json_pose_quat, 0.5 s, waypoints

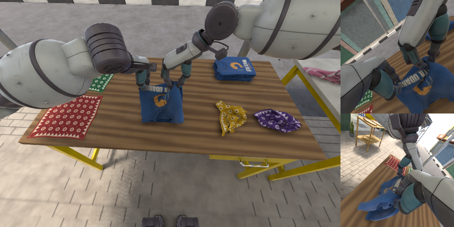R 595 -23 1026, -1 0 -100, 10 100 0, 2, tips 23 50 151, 30 73 154, 6 72 154. L 599 108 1012, 0 0 -100, -100 10 0, 0, tips 23 -50 151, 29 -72 155, 6 -70 154. Base. Head 0 56. Camera 198 0 1407, 56 0 -83, 0 -100 0
{"right": {"position": [0.595, -0.023, 1.026], "rotation": [0.005, -0.049, -0.999, 0.001], "gripper": 0.002, "thumb": [0.023, 0.050, 0.151], "index": [0.030, 0.073, 0.154], "middle": [0.006, 0.072, 0.154]}, "left": {"position": [0.599, 0.108, 1.012], "rotation": [0.000, -0.672, 0.741, 0.002], "gripper": 0.000, "thumb": [0.023, -0.050, 0.151], "index": [0.029, -0.072, 0.155], "middle": [0.006, -0.070, 0.154]}, "base": [0.000, 0.000, 0.000], "head": [-0.001, 0.977]}

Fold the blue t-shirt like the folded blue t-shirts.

{"right": {"position": [0.602, -0.023, 1.084], "gripper": 0.000, "thumb": [0.024, 0.069, 0.143], "index": [0.029, 0.057, 0.148], "middle": [0.006, 0.065, 0.150]}, "left": {"position": [0.610, 0.108, 1.067], "rotation": [0.000, -0.671, 0.741, 0.002], "thumb": [0.024, -0.070, 0.143], "index": [0.030, -0.054, 0.148], "middle": [0.006, -0.063, 0.151]}}
